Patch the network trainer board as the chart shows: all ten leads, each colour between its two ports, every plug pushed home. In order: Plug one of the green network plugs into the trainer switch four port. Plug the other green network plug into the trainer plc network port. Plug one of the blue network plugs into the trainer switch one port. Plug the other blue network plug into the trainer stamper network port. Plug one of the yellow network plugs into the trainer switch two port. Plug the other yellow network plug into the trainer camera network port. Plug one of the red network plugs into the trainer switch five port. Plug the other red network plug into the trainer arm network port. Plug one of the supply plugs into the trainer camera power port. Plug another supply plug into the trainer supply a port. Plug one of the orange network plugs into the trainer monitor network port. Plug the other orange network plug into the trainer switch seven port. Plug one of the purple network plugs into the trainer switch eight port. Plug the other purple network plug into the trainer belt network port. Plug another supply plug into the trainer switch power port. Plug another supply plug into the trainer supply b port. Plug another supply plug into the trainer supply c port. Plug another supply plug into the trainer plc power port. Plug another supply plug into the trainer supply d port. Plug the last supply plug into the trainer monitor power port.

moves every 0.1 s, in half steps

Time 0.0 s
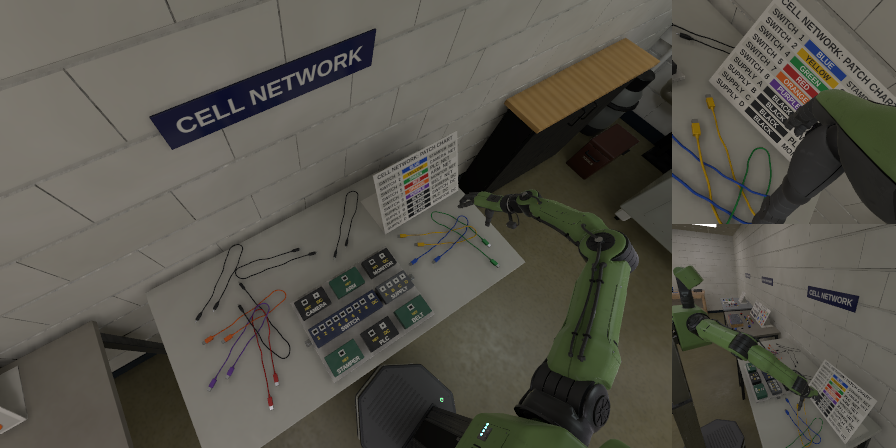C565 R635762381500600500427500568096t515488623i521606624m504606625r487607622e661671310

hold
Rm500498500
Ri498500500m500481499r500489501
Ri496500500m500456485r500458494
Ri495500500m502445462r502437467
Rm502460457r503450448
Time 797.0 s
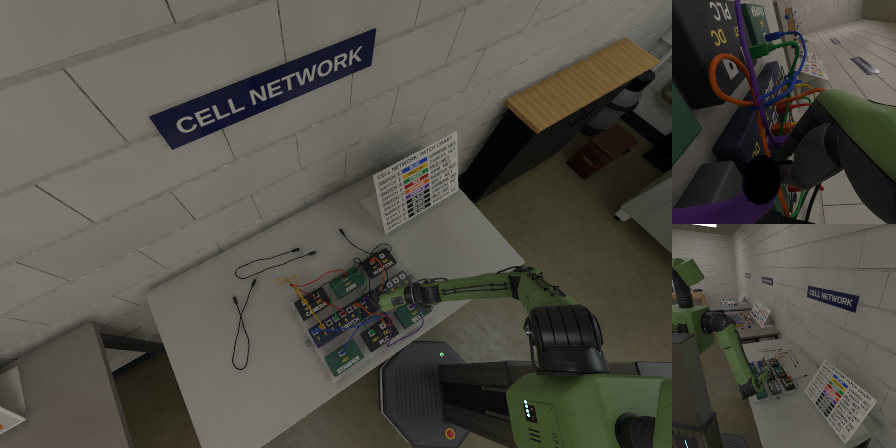C565 R541799314447572545421478442000t509536625i516556627m507545563r490544556e648733307

R497502502497510490500
hold
R501502502
hold
hold
R503502501499502498500
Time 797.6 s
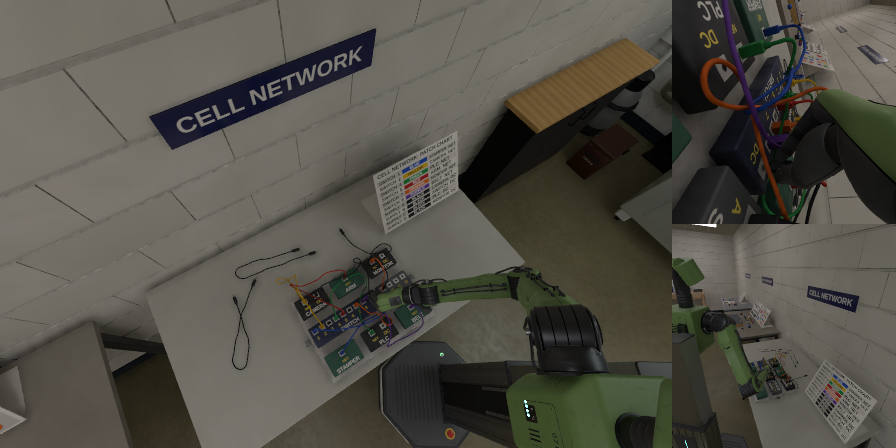C565 R540799314452575545418480446000t508536625i516555627m507545563r490544556e648734307

R503504501497504495500
R504504500496506493500
R505504497494508494500
hold
hold
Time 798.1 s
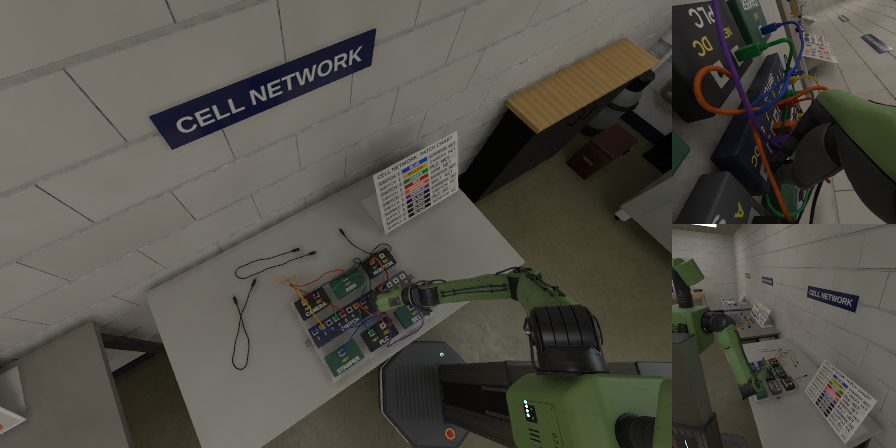C565 R541799313456578545415481450000t508536625i516556627m507545563r490544556e648734307

R505506504
R508510505t510530487i506469485
R509514507t511537482i508462479
R509518507501502497500t511538481
Ri508461478
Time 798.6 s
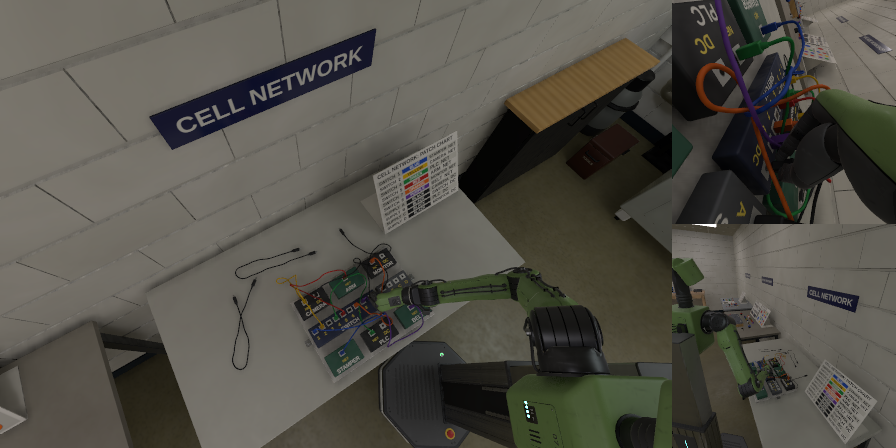C565 R541800313456578544416480450000t506539624i516556627m507545563r490544556e647734307

hold
R510514508
hold
R510512508t513532485i507463480
R505506504t513528488i506466483
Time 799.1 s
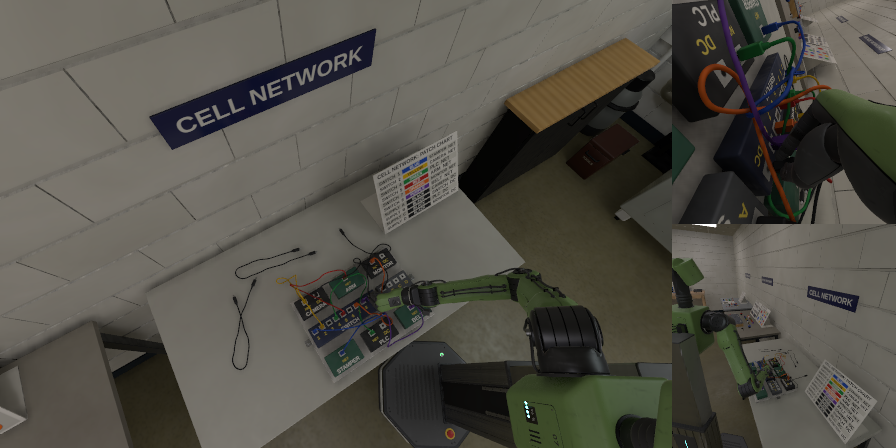C565 R541800313456578544416480450000t505540623i516556627m507545563r490544556e647734307

R501498502t512525490i505469486
Rt512524491i505471487
R502500503t511522492i504473488
Rt511522492i504474489
Rt511522493i504475490
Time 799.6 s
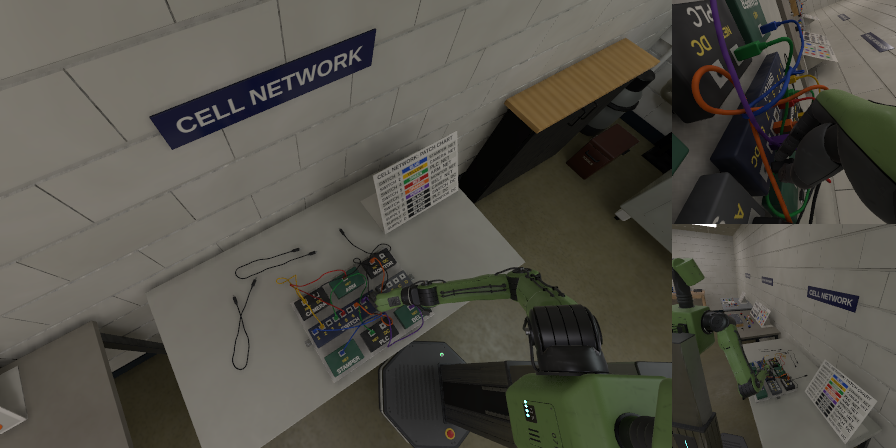C565 R540799313457578545415481451000t506538624i517556627m507545563r490544556e647734307

Rt511521493i504476490
R502504503
R501504509
R500504512
R500504512i504477491
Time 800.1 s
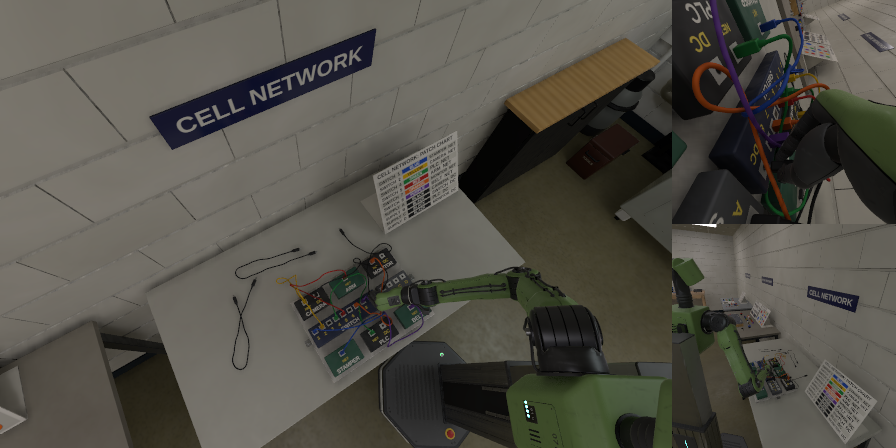C565 R540799314457578545415481451000t507537624i516556627m507545563r490544556e647734308

R500506507499502498500
R499506503
R500506500
R504506500
R505506501
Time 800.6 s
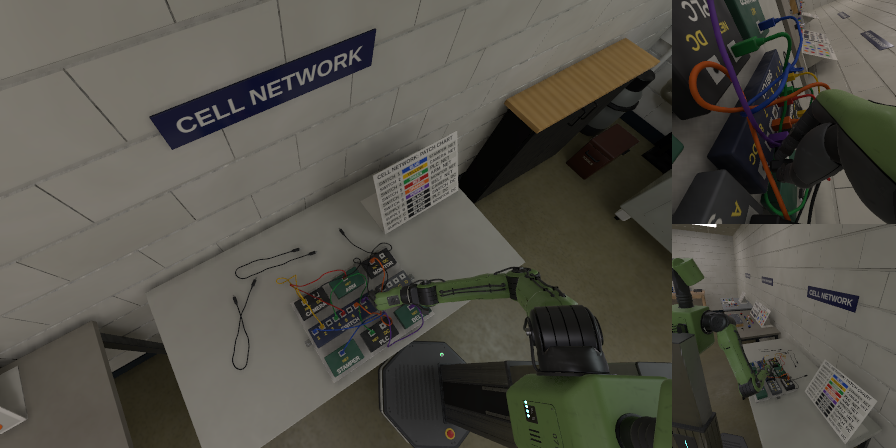C565 R540799314457578545415481451000t508538624i517556627m507545563r490544556e647734307

R506508506
R504508507
R501508506
hold
hold
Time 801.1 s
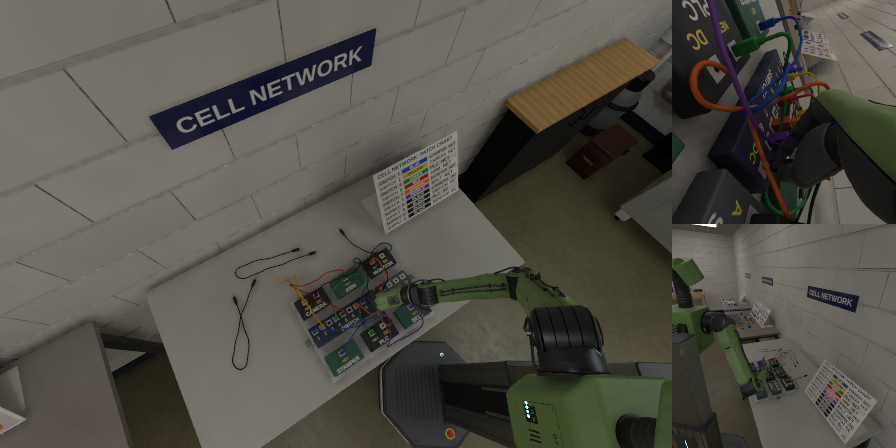C565 R540799314457578545415481451000t508538624i517556627m507545563r490544556e647734308

R502508503
hold
hold
R502504503
R502498503
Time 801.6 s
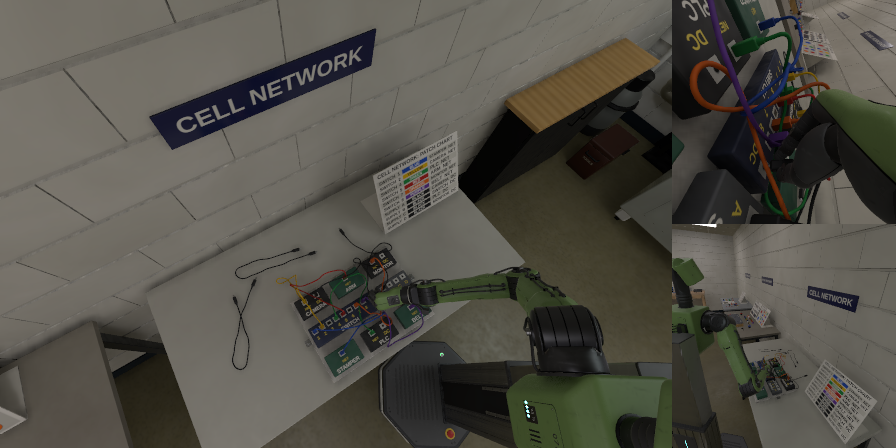C565 R540799314457578545415481451000t508538624i517556627m507545563r490544556e647734307

hold
hold
hold
R501504502
R501506502
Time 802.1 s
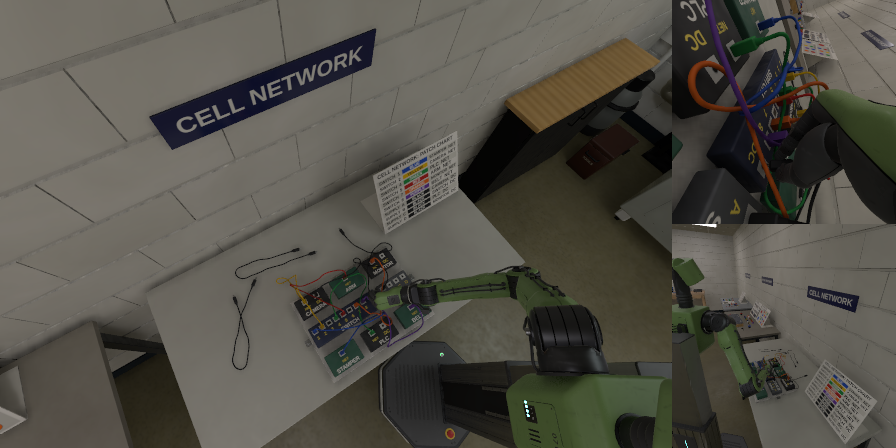C565 R540799314457579545415481451000t509537625i517556627m507545563r490544556e647734308

R504506500
R506506499
R508506498502498499500
R509506499
R507508500
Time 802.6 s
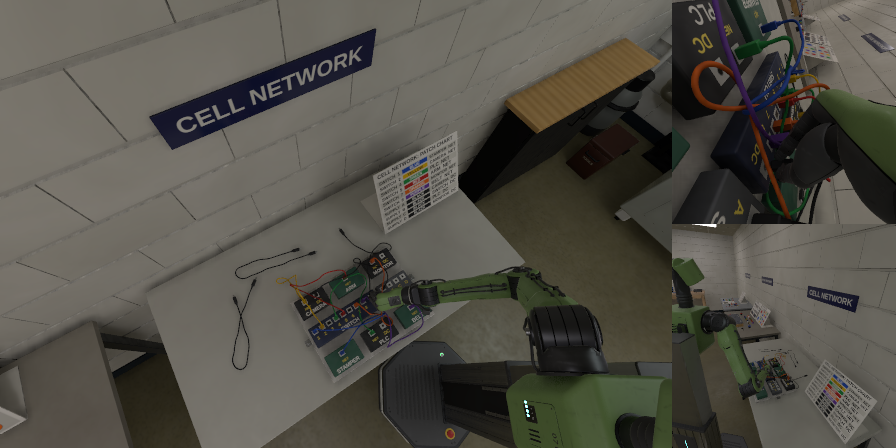C565 R541799313457578545415481450000t508538624i517557627m507545563r490544556e648734307

hold
R505508501
hold
hold
R507506503
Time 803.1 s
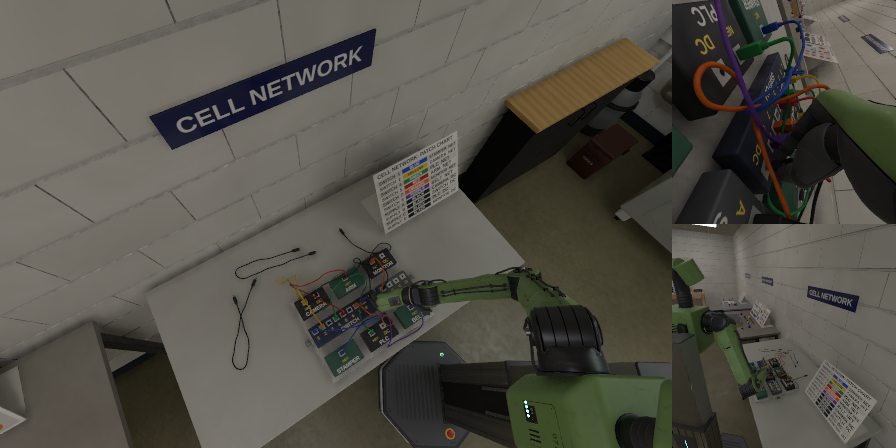C565 R541800313456578545415481450000t508538624i517557627m507545563r490544556e648734307

R508504502
R511504503499500498500
R511506503
hold
R507508503
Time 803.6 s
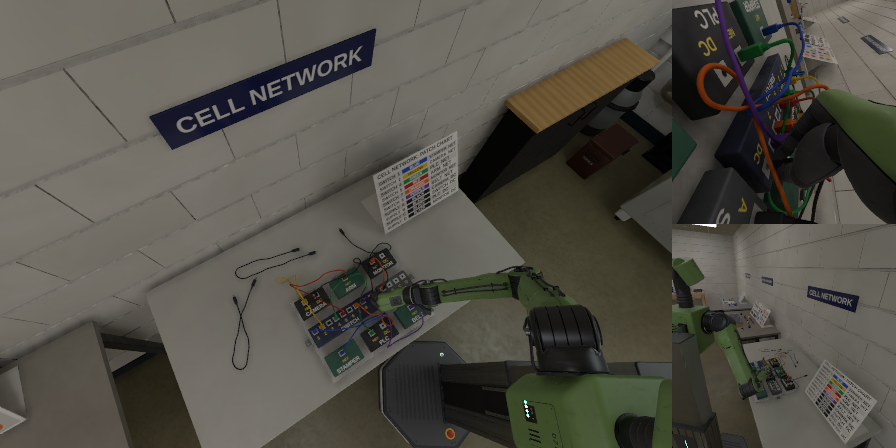C565 R542799313456578544416481450000t508538624i517557627m507545563r490544556e648733308

R507508503
hold
hold
R509512507t510529488i505467485
R510514508t511536482i507460478
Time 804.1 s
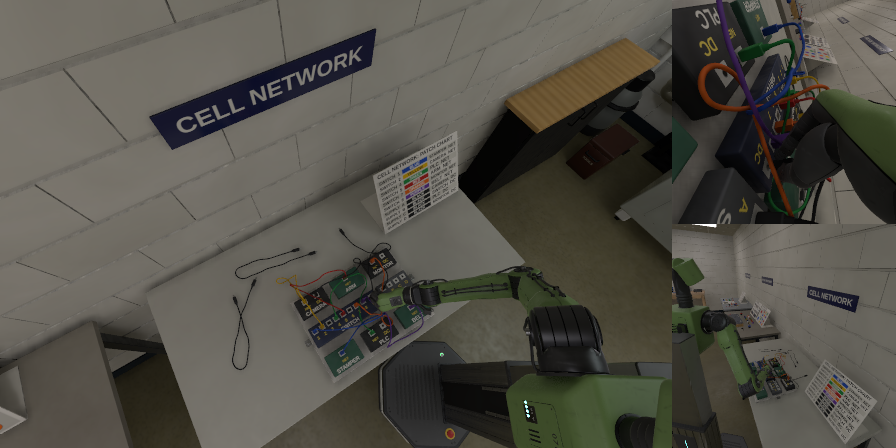C565 R542800313456578544416481449000t508538624i517557627m507545563r490544556e648733308

R511518510t511537482
R511520510
R512520512i508459477
R513522513
R512522512
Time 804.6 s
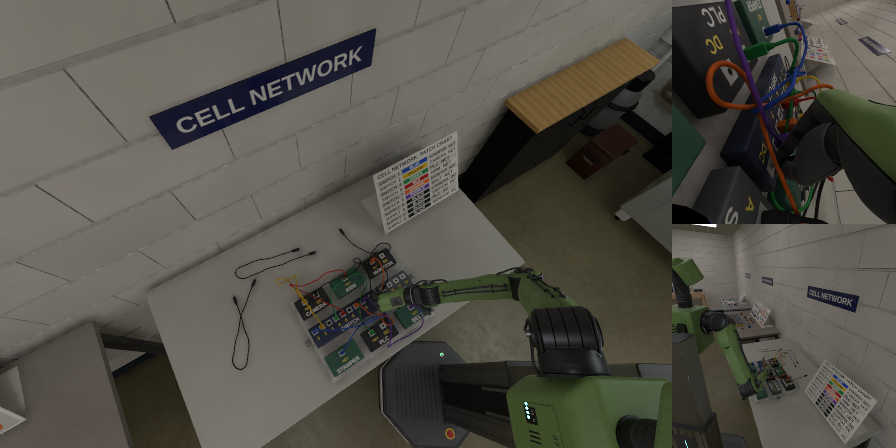C565 R542801313455578544416480449000t505543623i516559628m507545563r490544556e648734307

R509522511
hold
R509518511
hold
hold
R504508507t515526488i507460481
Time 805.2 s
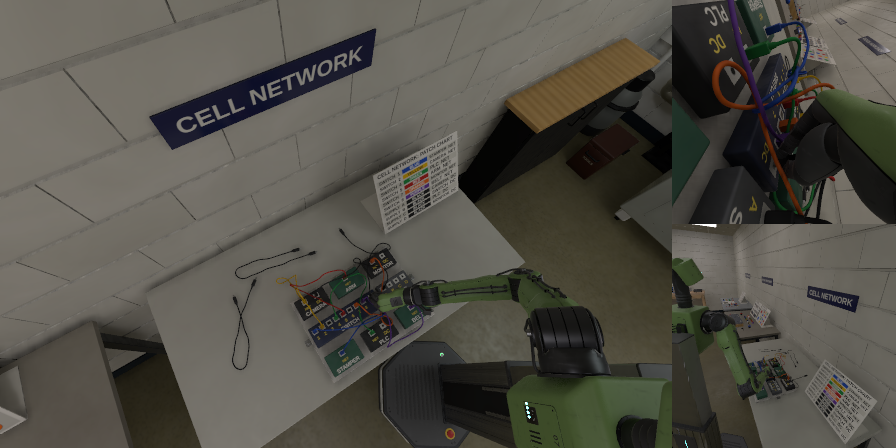C565 R542801313455578544416480450000t503544622i516560628m507545563r490544556e648734306

R502500503t514523490i506464483
R502498503t514521492i506466486
R502502503t513521492i505468487
Rt512520493i504470488
Ri505472489
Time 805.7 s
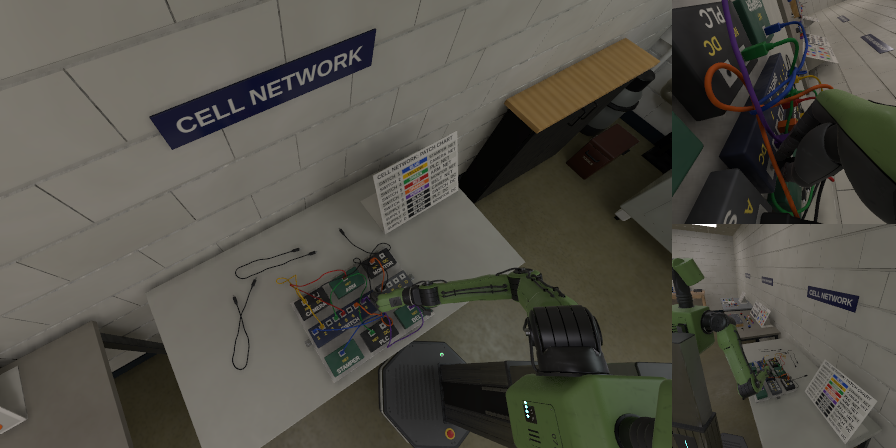C565 R542801313456578544416481450000t504540623i517557627m507545563r490544556e648734307

Rt512521493i504473489
Ri503474490
Rt512521493
Rt512519494i503476491
Rt511510497i500487495m499499504r500498503
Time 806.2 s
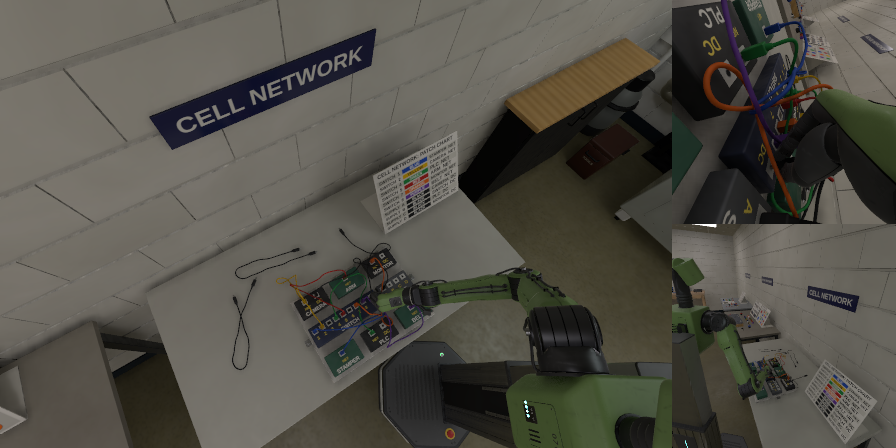C565 R542801313456578544416481450000t505539624i518556627m507545563r490543556e648734307

Rt510498500i499502500m499499506r500499506
Rt509493501i498507499m500498508r500498508
Rt510494500i498509498m500500506
Rt506494500i498508497m500500506r500499504
Rt505496499i499507497m500500502r500499503
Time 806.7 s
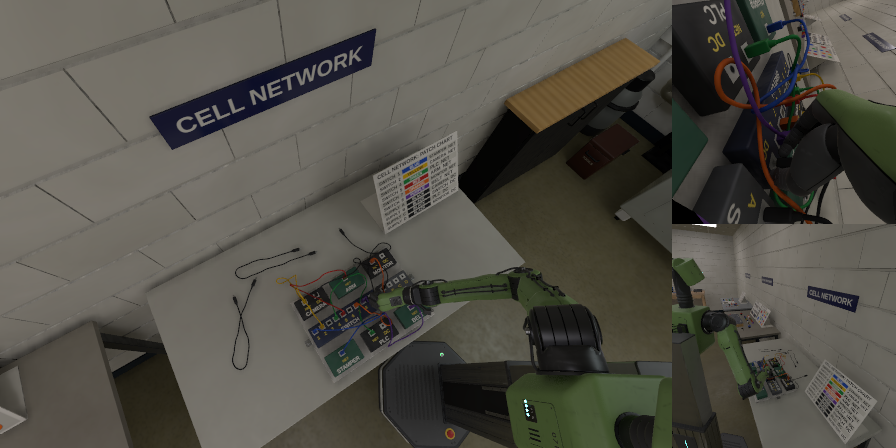C565 R542801314457578545415482450009t516530624i515564624m506544574r490541565e648734307

Rt503497500m500500502
R496494500i499503500
R490488503500502500500t500499500i499501501
R487486505
R491490505t498500500i499499501
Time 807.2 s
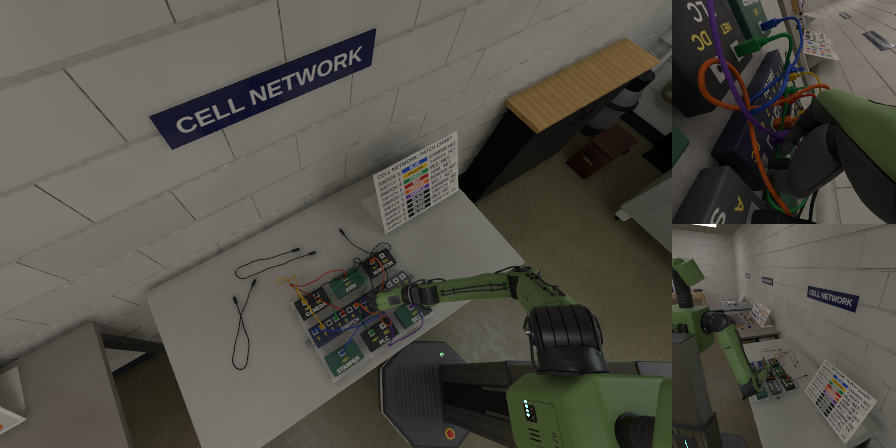C565 R541799314457579545415482451011t518529624i515566624m506544574r490540566e647734308

Ri499499501
Rt498501500i499499501
Ri500499501
Ri500499501
R499500498502500499500
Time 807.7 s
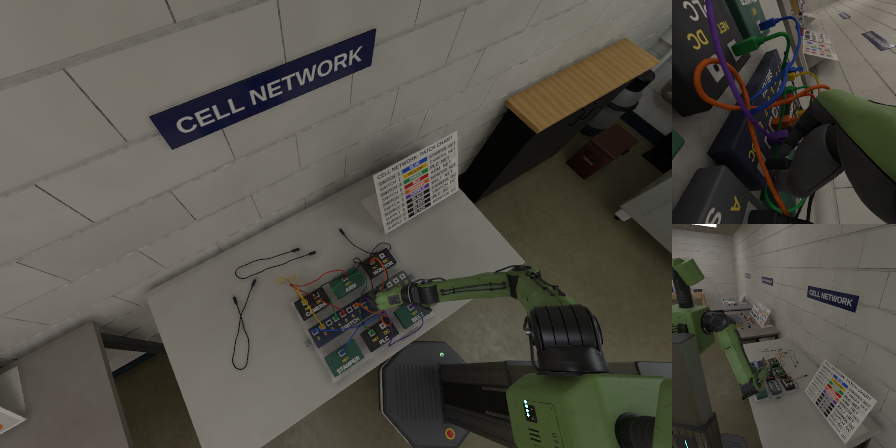C565 R541799315457578545415482451009t515530624i515563626m506544574r490540566e647733308

R497500499508500493500
R497500499513500487500i499500500
R496498498517500485500
R496496498515500486500
R499498498508500490500
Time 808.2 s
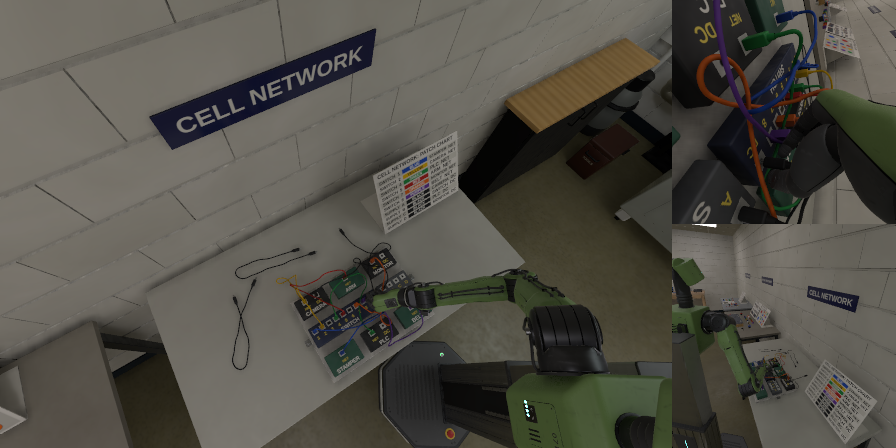C565 R540798315466577554414497449009t515530624i515563626m506544574r490540566e645736306

hold
R500500500
Rt500503501i501495500
Ri501494500
Rt500504500i501493500
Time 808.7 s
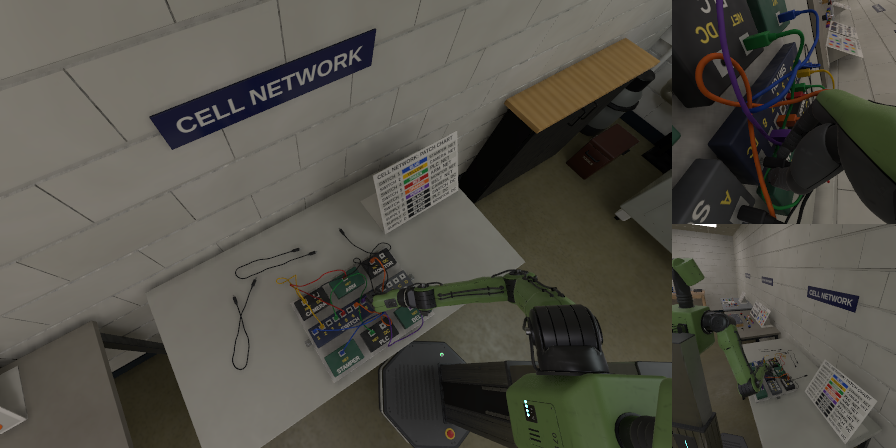C565 R540798314466577555414498450005t515531625i516559626m506544575r490540566e645736306

Rt499502499i500497499
Rt500509498i501491497m500500499r500500499
Rt501514496i502486495m500500497r500500497
Rt502517495i503483494
Rt501516495m500500497r500500497
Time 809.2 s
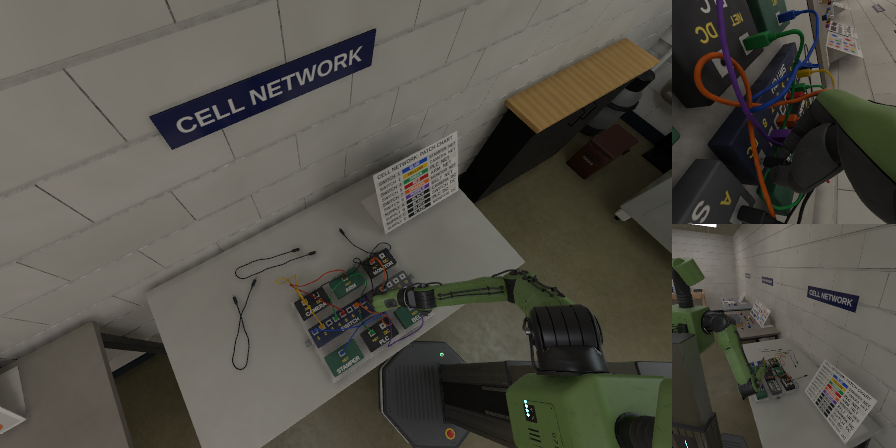C565 R540798314466577555414498450002t515534624i516557626m506544572r490540564e645736306

Rm500500497r500500497
Rm500500497r500500497
Rm500500497r500500497
hold
Rm500500497r500501497
hold
R498502501m500500497r500501498
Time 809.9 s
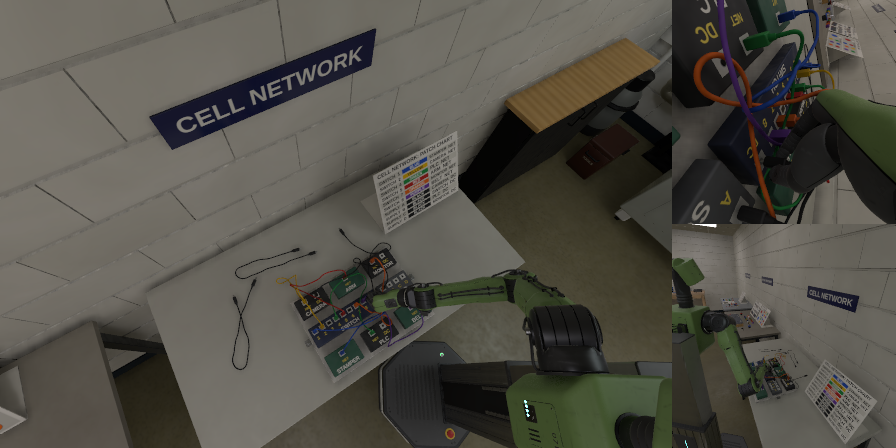C565 R540798314466577555414498450002t515534624i516557626m507544566r490541558e645736306

hold
Rm500500497r500501499
hold
hold
R504508502t503523491i505476489m500500501
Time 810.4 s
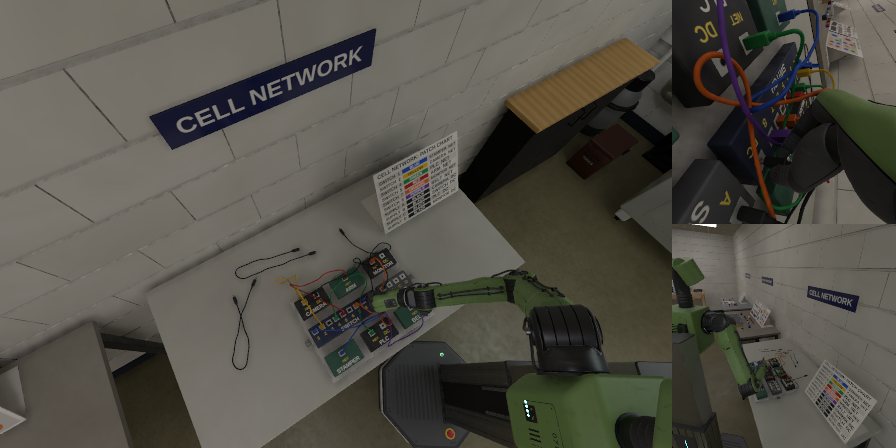C565 R540798315466577555414498450001t515534624i516557626m507544563r490542556e645736305

R508514505t504533484i507466481
R509516507t504534484m500501500r499501500
R509518507501500497500t505533484i507465481
R510520508501500497500r500501499
R511522507
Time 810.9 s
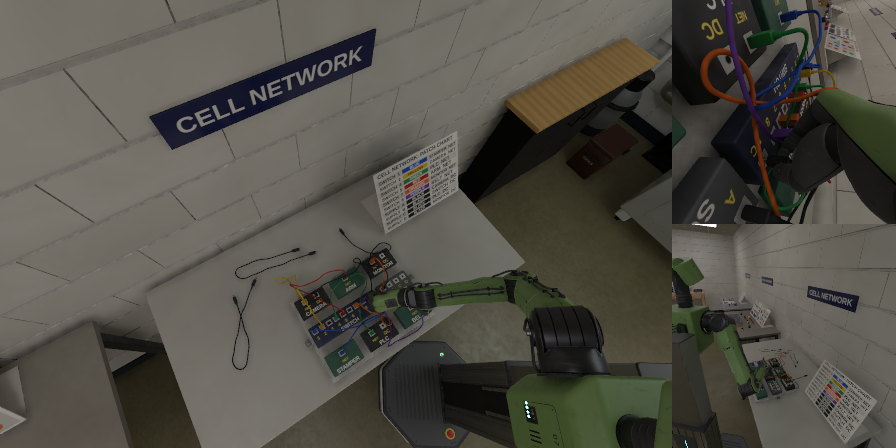C565 R540799315464576554414497449000t513538623i516558626m507545563r490543556e645736306

R510522506
R509522507
Ri508463480
hold
hold
R510520506
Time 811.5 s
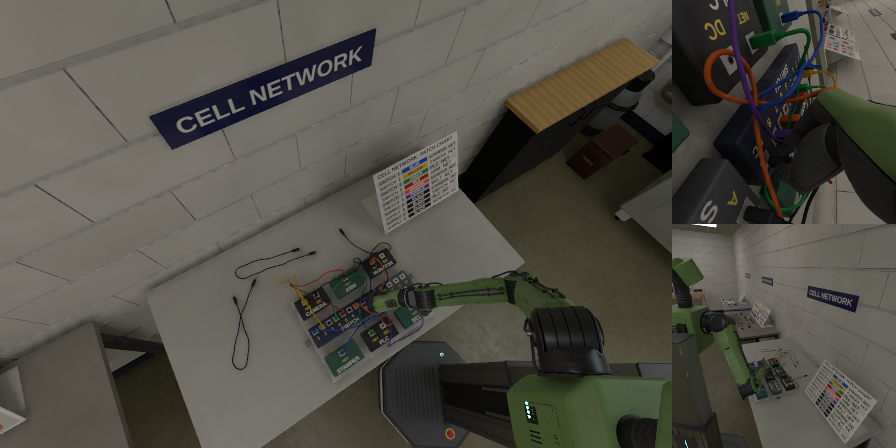C565 R540800315464576554414496448000t511539623i516559626m507545563r490543555e645736305

R512520504
hold
hold
R507508503t508526488i507467483
R501500502t507523491i506470486
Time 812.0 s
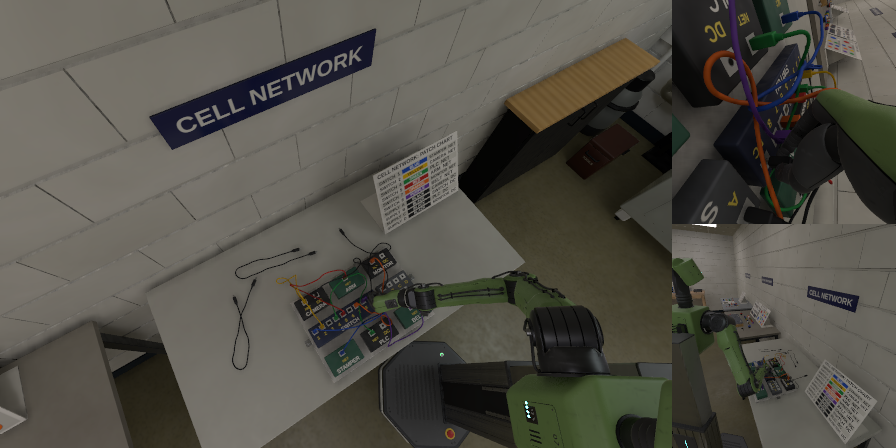C565 R540800314465576554414497449000t511538623i516559626m507545563r490543555e645736305

R501500502t506521492i505472488
Rt506519493i505474489
Rt505519493i504475490
Rt505518494i504476490
hold
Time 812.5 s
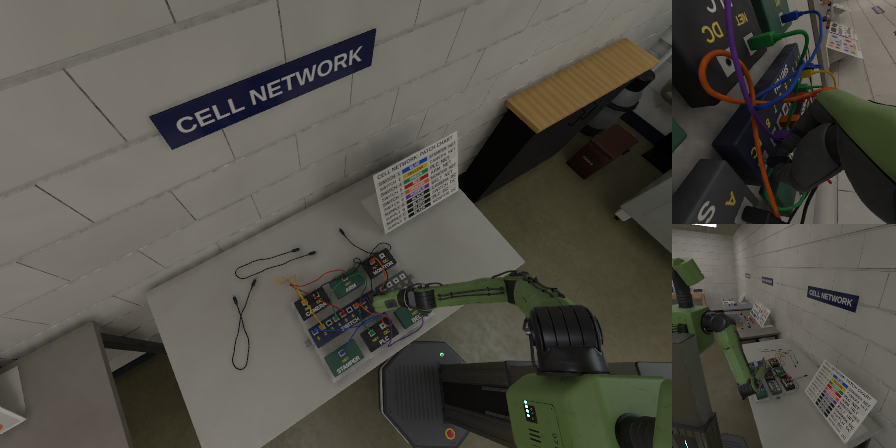C565 R540799314466576555414498449000t513537624i517559627m507545563r490543555e645736305

Rt504517494i503477491
R504506502t505525490i505469486r500500501
R508510505t507532484i508463480
R511514507t507533484i508462479
R512518509
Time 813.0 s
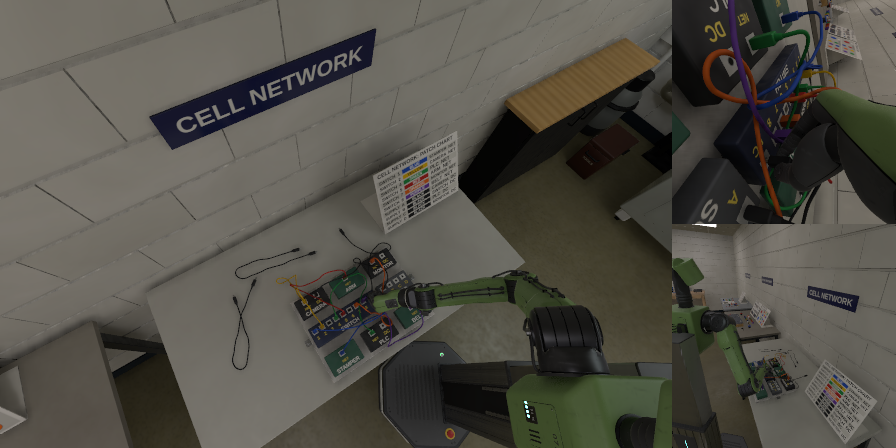C565 R541800314465576554414497449000t512538623i516559627m507545563r490543556e645736305

R512520509501500497500r500500499
R515524510
R513526511
R512526509
hold
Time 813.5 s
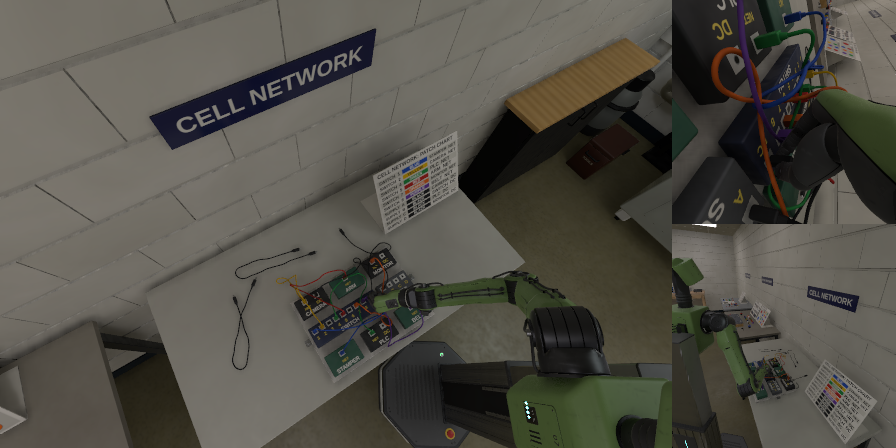C565 R541801315464576554415496448000t511540623i515560627m507545563r490543555e645736305

R510520508
hold
hold
R512522509
R514522508
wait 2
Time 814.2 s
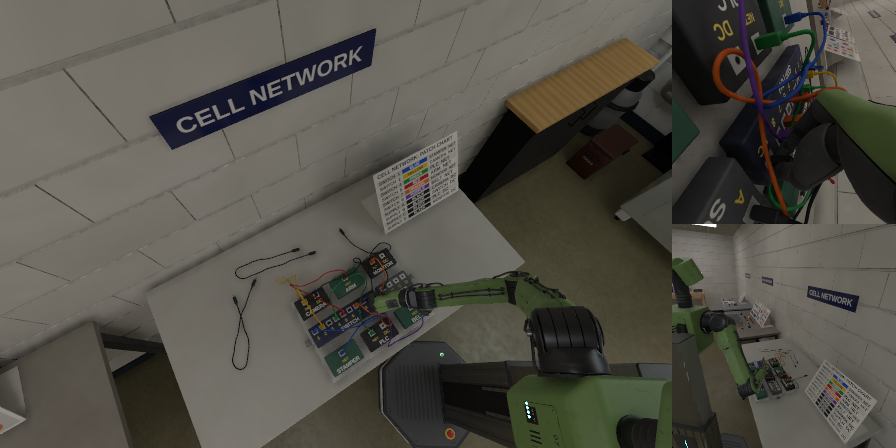C565 R541801314464576554415496448000t511540623i515560627m507545563r490543555e646736305

R506510506
R501500502
R500500500500502496500
R500500500
R503504501
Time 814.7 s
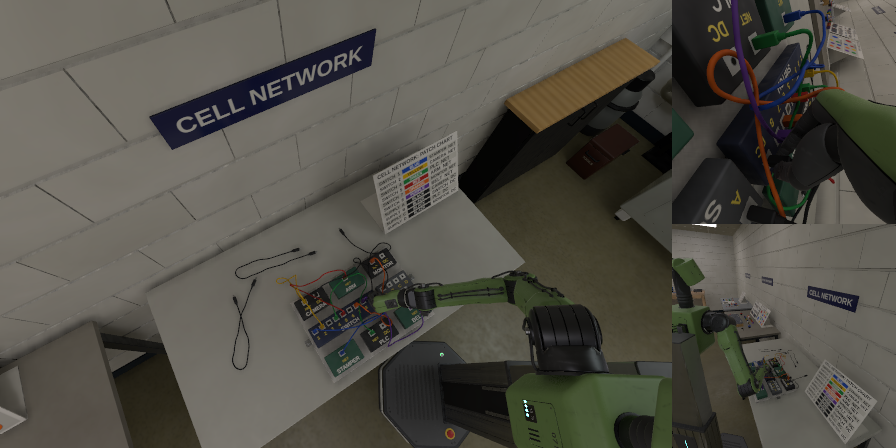C565 R541800314466577554414498449000t513539623i516559627m507545563r490543555e645736305

R504508502
R504506502
R501502502i508462481
Rt505523490i506469486m500500502r500499502
Rt503505498i502488495m500499504r500497506
